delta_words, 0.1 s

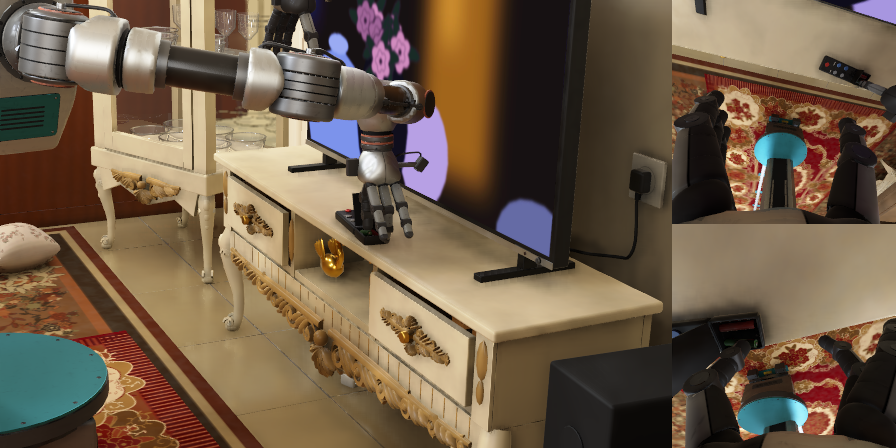R 88 612 1969, 3 100 -8, 30 -8 -95, 81, tips 0 -50 145, 23 103 129, 0 48 146, -23 101 131. L -74 338 2243, 0 100 0, 56 0 -83, 126, tips 0 76 145, 23 -74 147, 0 -74 147, -23 -74 147. Base. Camera 654, 1 29 96, 100 -2 0

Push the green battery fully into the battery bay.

R down 10 near 2 tipaway 0t500500500i500500499m500500500r500502498 L down 1 B500500500
